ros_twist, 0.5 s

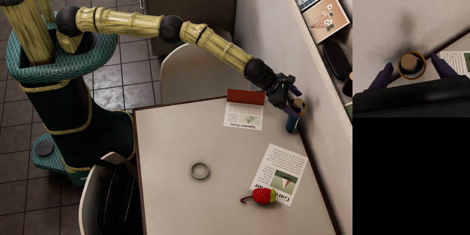R 825 -389 158, 69 -28 -67, -38 -93 0, 88. Camera 354 -1183 1355, 3 56 -83, 99 -13 -6

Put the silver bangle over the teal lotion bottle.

twist: {linear: {x: -0.132, y: 0.018, z: 0.084}, angular: {x: 0.00, y: 0.00, z: 0.01}}
gripper: {position: 0.088}
